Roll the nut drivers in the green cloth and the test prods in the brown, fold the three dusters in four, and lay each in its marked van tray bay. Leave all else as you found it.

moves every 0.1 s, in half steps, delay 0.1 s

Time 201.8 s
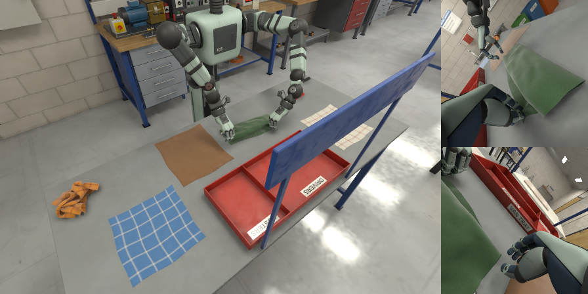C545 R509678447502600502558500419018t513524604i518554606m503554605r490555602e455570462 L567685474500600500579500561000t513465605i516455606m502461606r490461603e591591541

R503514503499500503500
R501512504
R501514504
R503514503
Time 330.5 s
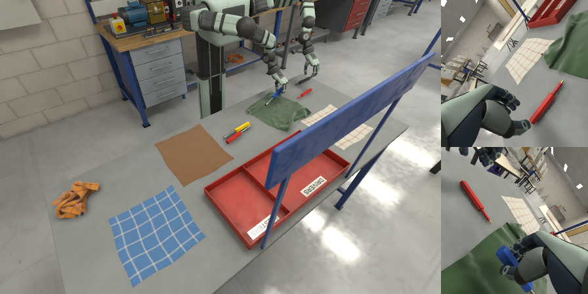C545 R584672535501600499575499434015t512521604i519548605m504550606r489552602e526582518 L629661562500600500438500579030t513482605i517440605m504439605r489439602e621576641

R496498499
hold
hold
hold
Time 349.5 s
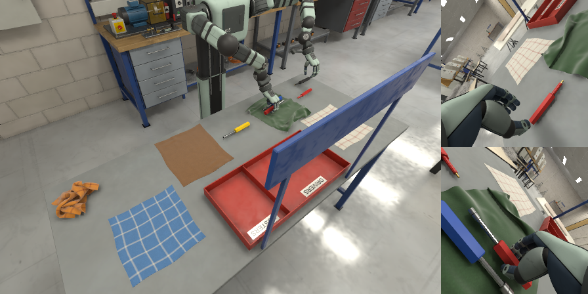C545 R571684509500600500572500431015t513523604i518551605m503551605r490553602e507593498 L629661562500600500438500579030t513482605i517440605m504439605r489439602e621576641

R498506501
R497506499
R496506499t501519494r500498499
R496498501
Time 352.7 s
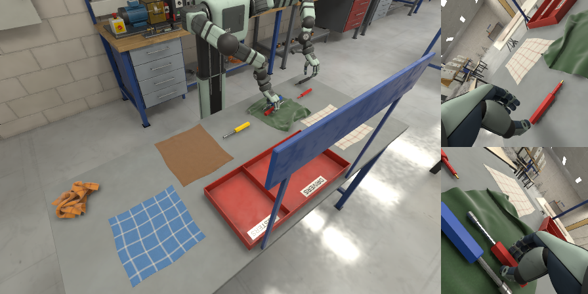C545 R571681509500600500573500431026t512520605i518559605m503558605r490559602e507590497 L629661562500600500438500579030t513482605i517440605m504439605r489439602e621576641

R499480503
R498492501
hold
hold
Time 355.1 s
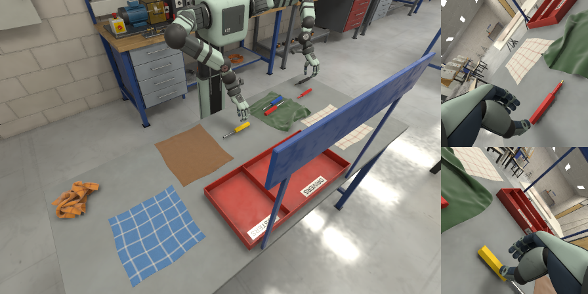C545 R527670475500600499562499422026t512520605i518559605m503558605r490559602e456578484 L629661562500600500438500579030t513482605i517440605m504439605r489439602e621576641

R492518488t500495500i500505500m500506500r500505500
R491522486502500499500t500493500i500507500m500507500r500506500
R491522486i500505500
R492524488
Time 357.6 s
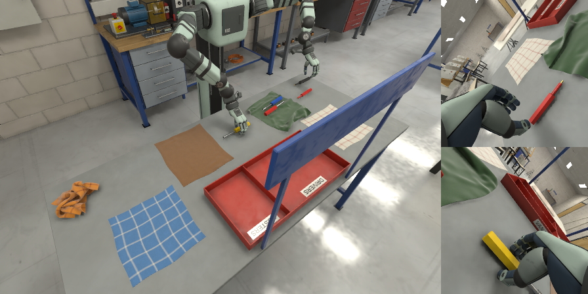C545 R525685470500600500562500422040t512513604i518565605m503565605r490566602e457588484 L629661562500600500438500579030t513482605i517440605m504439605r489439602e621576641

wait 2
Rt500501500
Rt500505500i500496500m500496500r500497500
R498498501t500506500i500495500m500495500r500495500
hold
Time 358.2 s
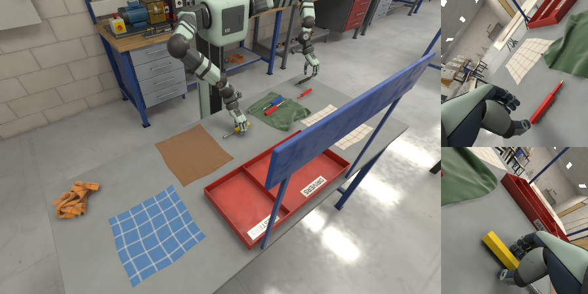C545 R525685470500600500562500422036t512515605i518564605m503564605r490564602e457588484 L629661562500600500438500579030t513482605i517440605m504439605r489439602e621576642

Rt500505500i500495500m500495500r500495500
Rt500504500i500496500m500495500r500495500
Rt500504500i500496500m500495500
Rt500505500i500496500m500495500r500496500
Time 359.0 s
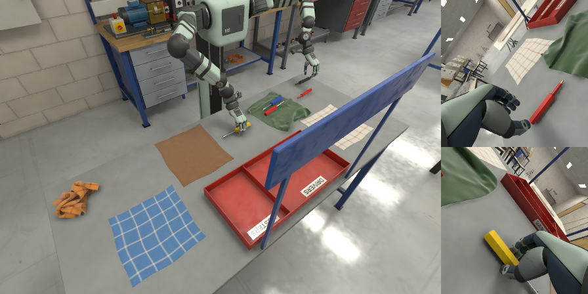C545 R525685470500600500562500422021t513521605i518554605m503554606r490554602e457588484 L629661562500600500438500579030t513482605i517440605m504439605r489439602e621576642

Rt501518495i500495498m501496498r500499500
Rt502524492i499492497m500494498r500497499
Rt502521493i499490497m500493498r500496499
Rt501518494
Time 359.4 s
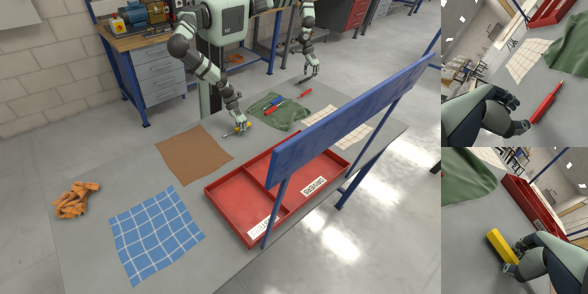C545 R525685470500600500562500422016t513526604i517554605m503554605r490555602e457588484 L629661562500600500438500579030t513482605i517440605m504439605r489439602e621576642

Ri500489496
hold
hold
hold
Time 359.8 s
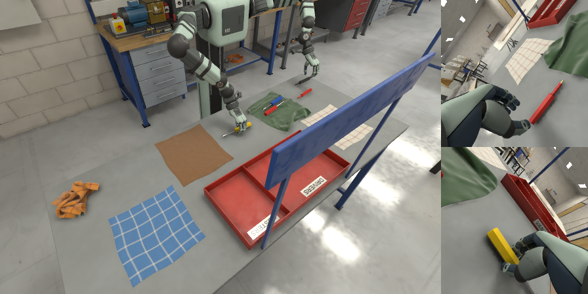C545 R525685470500600500562500422015t514525604i518554605m503553605r489554602e457588484 L629661562500600500438500579030t513482605i517440605m504439605r489439602e621576642

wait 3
Rt499518494i500490497r500496499
hold
hold
R498486501
R498474501
R498470501
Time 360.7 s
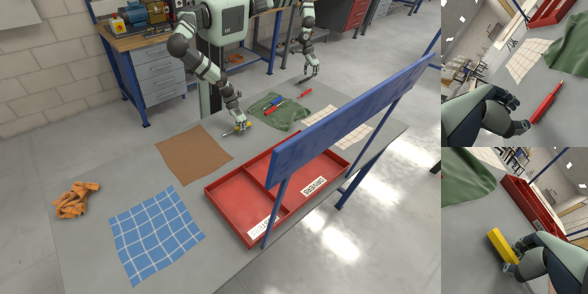C545 R525683470500600500562500422015t514525604i518554605m503553605r489554602e457587484 L629661562500600500438500579030t513482605i517440605m504439605r489439602e621576642

R499468503
R509462510
R522456516
R528452520t498517494
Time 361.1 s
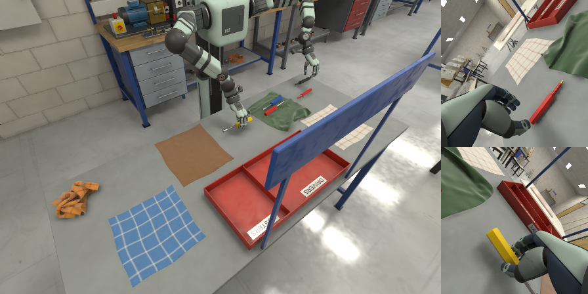C545 R527675472500600500562500422015t514525604i518554605m503553605r489554602e457581484 L629661562500600500438500579030t513482605i517440605m504439605r489439602e621576642

R531456524
R547472535500498500500
R564492547500496500500e576502501
R574500554500494500500e585514504
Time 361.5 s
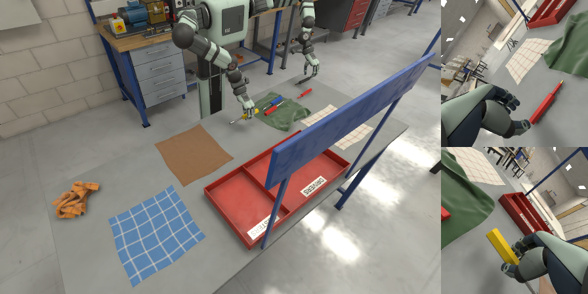C545 R536669478500600500563500422016t513525604i518554605m503553605r489554602e464578484 L629661562500600500438500579030t513482605i517440605m504439605r489439602e621576642

R574500554500494500500
R572498554500494500500
R570500555500494500500
R570500555500494500500
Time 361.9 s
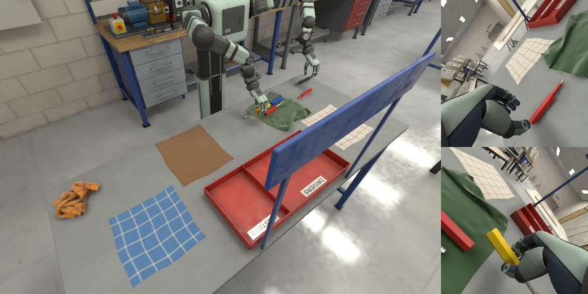C545 R552669489500600500567500425016t513525604i518554605m503553605r489554602e482580486 L629661562500600500438500579030t513482605i517440605m504439605r489439602e621577642

R572500554499494498500
R572500552499496498500e574518533
R572500554500496500500m500494497r501495498e572520540
R572498552498494501500e572516542
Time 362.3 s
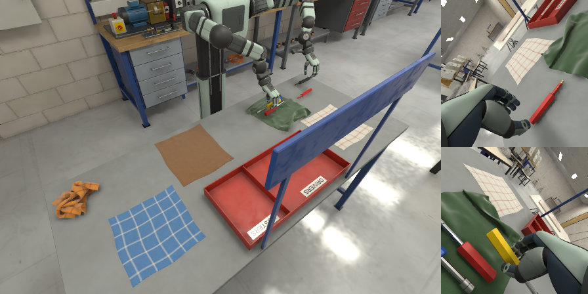C545 R569670501500600500569500428016t513525604i518554605m503553605r489554602e500582493 L629661562500600500438500579030t513482605i517440605m504439605r489439602e621576642

R572500552498494501500
R572498554499494498500
R565498552
R537498530
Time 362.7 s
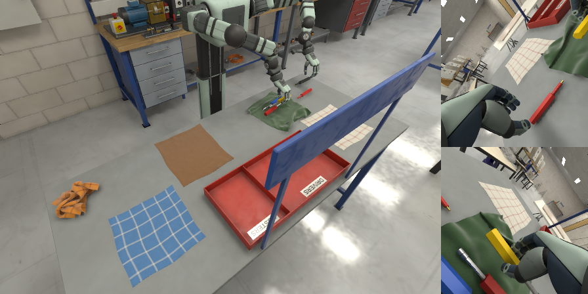C545 R585670513500600500572500431015t513525604i518553605m503553605r490553602e515585503 L629661562500600500438500579030t513482605i517440605m504439605r489439602e621577642

R509498510500498500500
hold
hold
hold
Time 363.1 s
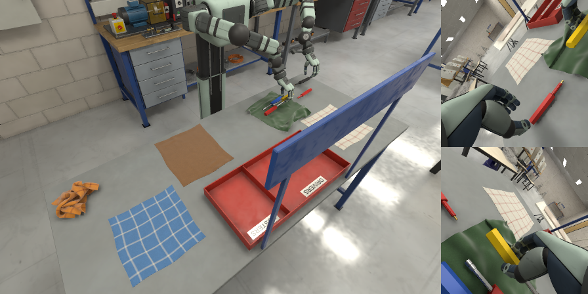C545 R588670515500600500573500432015t513525604i518553605m503553604r490553602e519586508 L629661562500600500438500579030t513482605i517440605m504439605r489439602e621576641

hold
R503512503
R506528504499498498500
R506534506499496498500
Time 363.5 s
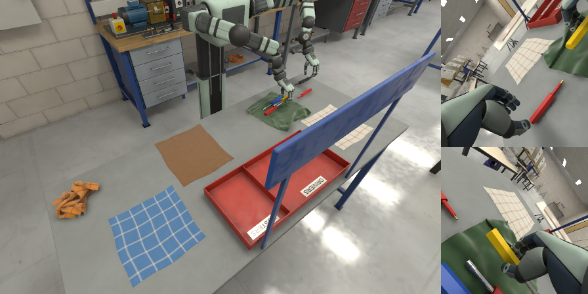C545 R589672516500600500573500432015t513525604i518553605m503553604r490553602e519586508 L629661562500600500438500579030t513482605i517440605m504439605r489439602e621576641

R504532505
R501526504502498499500
R499522503
R498520501500500500500
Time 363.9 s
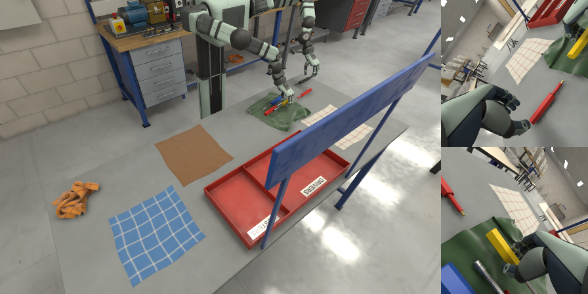C545 R590679516500600500574500433015t513525604i518553605m503553604r490553602e520591510 L629661562500600500438500579030t513482605i517440605m504439605r489439602e621576641

R496518501
R496510501
hold
hold
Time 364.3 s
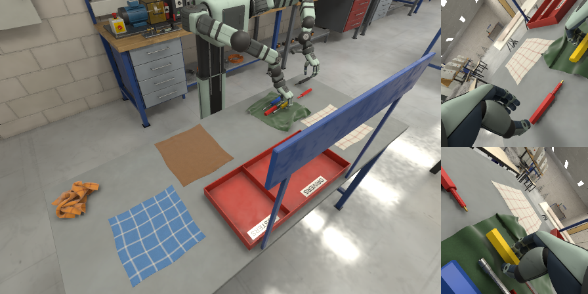C545 R590682517500600500574500433015t513525604i518553605m503553604r490553602e521593511 L629661562500600500438500579030t513482605i517440605m504439605r489439602e621576641

hold
R498500501
R498502501
R496506501
R496506499
R496506499
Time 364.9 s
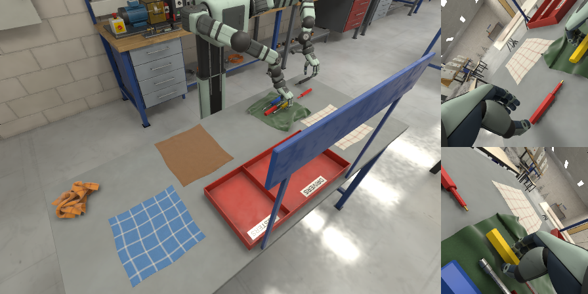C545 R590683517500600500574500433015t513525604i518553605m503553604r490553602e521594511 L629661562500600500438500579030t513482605i517440605m504439605r489439602e621576641

R496506499
R496506501
R496506501t502519493m501495498r500498500
R496506501
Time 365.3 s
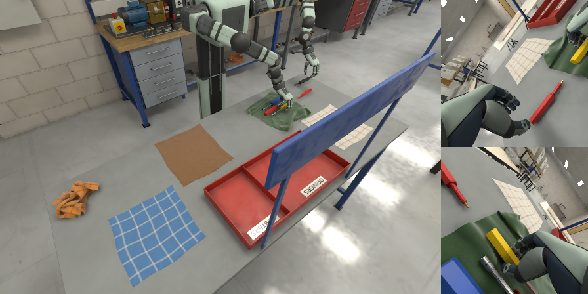C545 R590685516500600500574500433015t513525604i518553605m503553604r490553602e521595511 L629661562500600500438500579030t513482605i517440605m504439605r489439602e621576641

R496506501
R498498501
hold
hold
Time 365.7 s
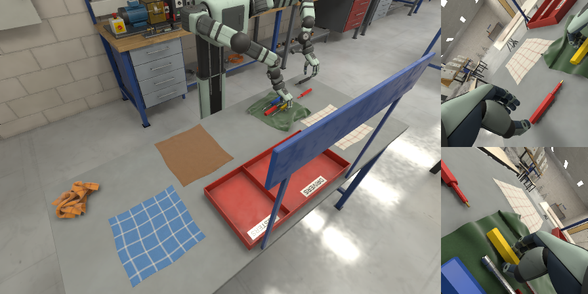C545 R590685516500600500574500433015t514526604i518554605m504553605r489554602e521595511 L629661562500600500438500579030t513482605i517440605m504439605r489439602e621576641

R496498501
hold
hold
hold
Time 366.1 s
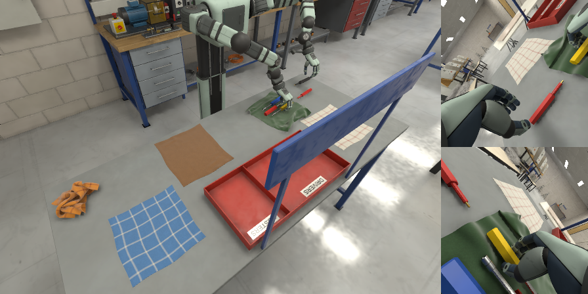C545 R590685516500600500574500433015t514526604i518554605m504553605r489554602e521595511 L629661562500600500438500579030t513482605i517440605m504439605r489439602e621576641

Rt500516495i499492498m500496499
Rt500508498i499497499m500500499r500500499
Rt499498500i500503500m500504500r500504500
R497496499t499495500i500504500m500505500r500504500
Rt499494501i500504501m500504501r500505500
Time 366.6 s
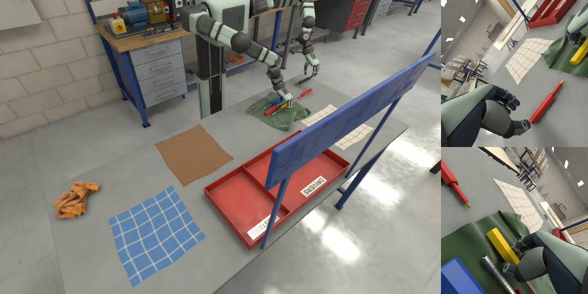C545 R590685516500600500574500433018t514525604i517555605m504555605r489555602e521595511 L629661562500600500438500579030t513482605i517440605m504439605r489439602e621576641

Rt499495501r500502500
R496498501t499498500i500501500
hold
Rt500501500
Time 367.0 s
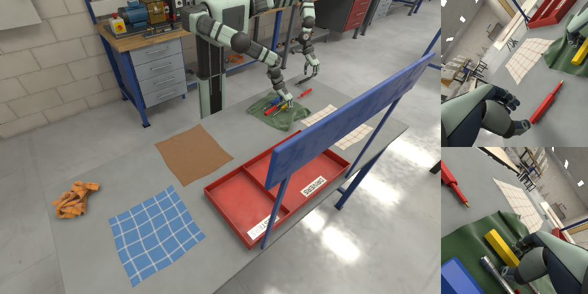C545 R590685516500600500574500433026t512520605i518559605m504559606r489559602e521595511 L629661562500600500438500579030t513482605i517440605m504439605r489439602e621576641

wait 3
R498486501
R498472501
R498464501
R498466501
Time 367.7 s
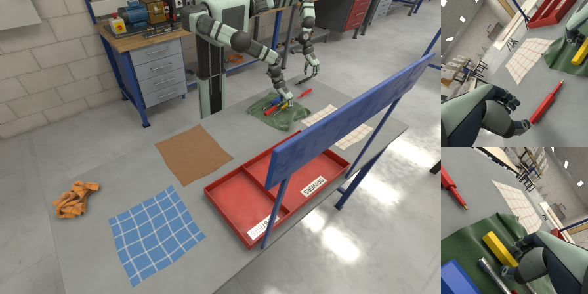C545 R590682516500600500574500433026t513520605i518559605m504559606r489559602e521593511 L629661562500600500438500579030t513482605i517440605m504439605r489439602e621576641

R497480503
R498492501
hold
hold
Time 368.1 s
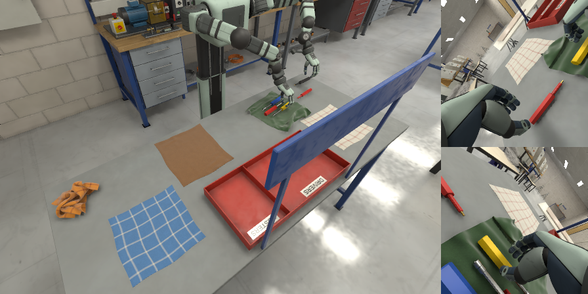C545 R590678516500600500574500433026t513520605i518559605m504559606r489559602e520590510 L629661562500600500438500579030t513482605i517440605m504439605r489439602e621576641

R479486499500486500500 L479500499500514500500
R461474496500470500500 L460504498500530500500
R454470494500466500500 L453504498499534498500
R453468496500466500500 L451504497500534500500
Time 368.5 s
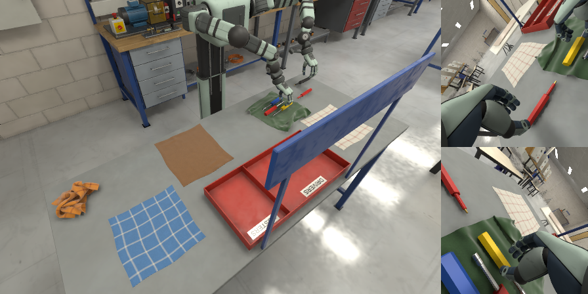C545 R587675516500600500581500441026t513520605i518559605m504559606r489559602e516586505 L625662561500600500447500585030t513482605i517440605m504439605r489439602e621577643

R455468498500466500500 L453506496500534500500
R457474497501466502500e444472463 L455508498500534500500
R457484497501464502500 L454508496500534500500
R456496500502466499500 L454506494500532500500
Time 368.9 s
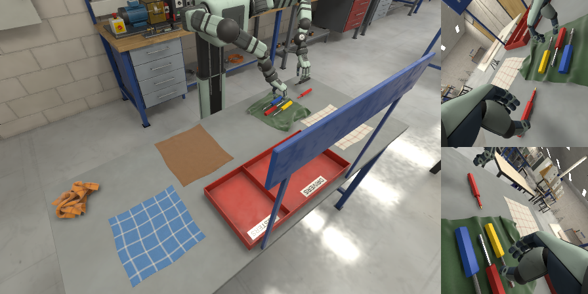C545 R576669515500600500595500468026t513520605i518559605m504559606r489559602e502577495 L614663560500600500474500597030t513482605i517440605m504439605r489439602e620579644

R455502498502466499500 L451506493500532500500
R453502498500466500500 L449508493500532500500
R456500500500466500500 L452508495500530500500
R456502502500466500500 L454506494500530500500
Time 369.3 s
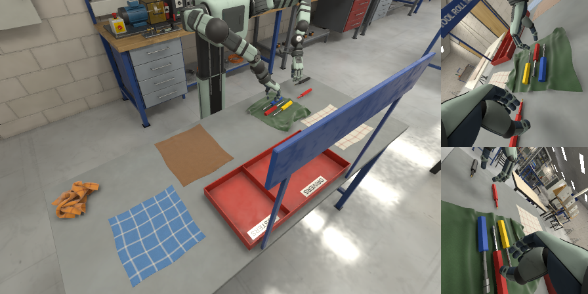C545 R567669515500600500600500493026t513520605i518559605m504559606r489559602e492575490 L604665559501600500498500600030t513482605i517440605m504439605r489439602e622578639

R456504500502466499500 L451506493501532502500
R455502498502466499500 L451508493500532500500
R456502500500464500500 L451508493498532501500
R456502500500464500500 L451506493498532501500
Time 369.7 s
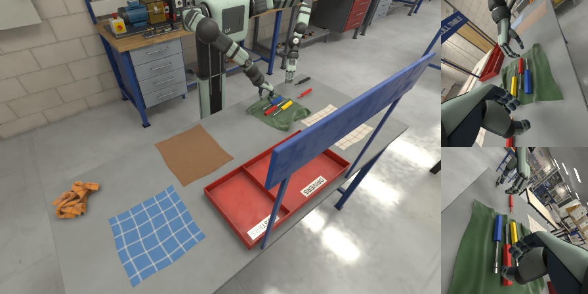C545 R559670514500600500599500516026t513520605i518559605m504559606r489559602e486574487 L596667557500600500519499598030t513482605i517440605m504439605r489439602e623577634

R456502500501466502500 L452506495500532500500
R456502500501468502500e470500493 L453506492500530500500
R456502500500466500500e473500494 L451508493500530500500
R456502500500466500500 L451508493500532500500
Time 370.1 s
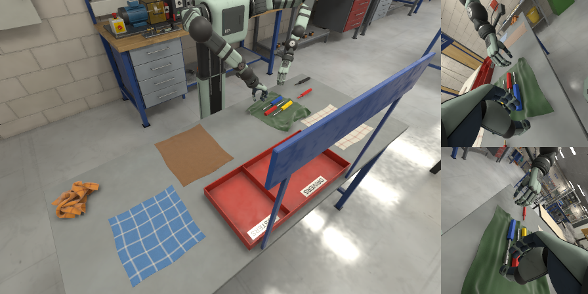C545 R550670514500600500591500541026t513520605i518559605m504559606r489559602e479573486 L586669555500600500542500591030t513482605i517440605m504439605r489439602e624576625

R456502500500466500500 L454508494500532500500
R458502501500468500500 L456506495500528500500e498506456
R475500500500480500500 L472504497500518500500
hold
